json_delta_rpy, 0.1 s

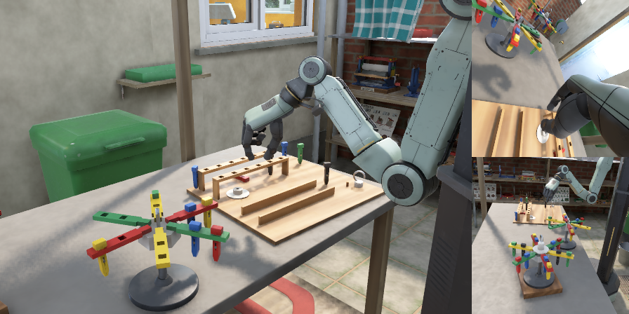R 392 344 190, 24 5 -97, 0 100 5, 12, tips 20 35 149, 21 78 151, 8 53 90, -13 48 80. Base. Camera -681 539 582, 93 -11 -34, -13 -99 -2

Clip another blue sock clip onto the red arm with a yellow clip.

{"arm": {"position": {"x": 22.0, "y": -9.6, "z": -1.8}, "rotation": {"roll": -0.1, "pitch": 0.8, "yaw": -4.2}}}
